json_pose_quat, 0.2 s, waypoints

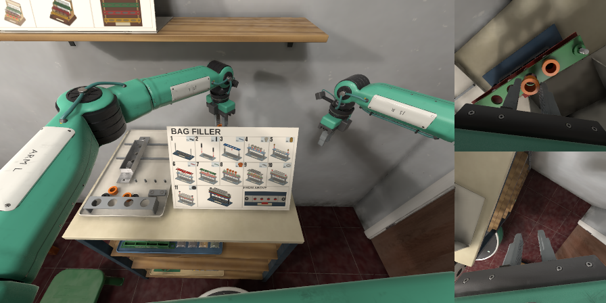R 616 -418 158, 1 0 -100, 53 -85 0, 27. L 727 -32 168, 1 0 -100, -78 -63 0, 32. Base. Camera 137 -9 629, 69 -6 -72, -8 -100 0
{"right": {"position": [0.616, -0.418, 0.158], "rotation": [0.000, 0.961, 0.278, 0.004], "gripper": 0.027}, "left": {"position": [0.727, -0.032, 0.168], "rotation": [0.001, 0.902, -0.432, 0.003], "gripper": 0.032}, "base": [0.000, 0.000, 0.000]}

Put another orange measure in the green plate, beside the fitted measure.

{"right": {"position": [0.616, -0.418, 0.159]}, "left": {"position": [0.727, -0.033, 0.154], "rotation": [-0.002, 0.904, -0.428, 0.001], "gripper": 0.000}, "base": [0.000, -0.001, 0.000]}
